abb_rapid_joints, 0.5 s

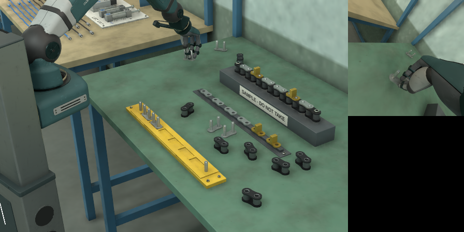R joints -5 55 82 5 -2, 737 71 62, 0 -2 -100, 99 11 0, 1, tips 16 37 124, 21 54 125, 4 52 126. Torso joints 743. Base. Camera -712 -1304 950, 60 62 -50, 70 -72 -5
MoveAbsJ [-4.8,55.5,82.3,5.2,-2.0], vmax, fine, tool0;
g_MoveTo 1.5;
Set_thumb [15.5,36.6,124.3];
Set_index [20.8,53.7,125.5];
Set_middle [3.9,52.4,125.9];
Set_torso [742.9];
Set_base [0.0,0.0,0.0];

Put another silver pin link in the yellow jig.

MoveAbsJ [3.3,43.6,103.8,-3.0,-4.1], vmax, fine, tool0;
g_MoveTo 0.0;
Set_thumb [14.6,42.6,123.3];
Set_index [20.5,50.7,124.4];
Set_middle [4.3,49.4,124.9];
Set_base [0.1,0.0,0.0];
